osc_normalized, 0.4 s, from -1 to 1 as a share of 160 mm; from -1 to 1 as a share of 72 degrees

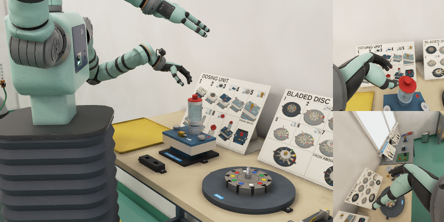R 405 -145 546, 61 66 -43, 58 -75 -33, 81, tips 13 -10 103, 18 89 104, 3 90 105. L 408 329 291, 55 -38 -75, -61 -79 -4, 37, tips 13 -15 104, 20 -64 105, 6 -64 105. Base. Camera 325 -1212 610, 0 96 -27, 100 -1 -2

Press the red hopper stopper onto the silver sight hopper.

[-0.002, 0.002, 0.001, 0.000, 0.000, 0.000, -1.00, 0.000, 0.000, 0.000, 0.000, 0.000, 0.000, 0.000, 0.000, 0.000, -0.135, 0.200, 0.074, 0.000, 0.000, 0.000, -0.21, -0.001, 0.031, 0.000, 0.000, -0.026, 0.000, -0.001, -0.025, 0.000, 0.000, 0.000, 0.000]
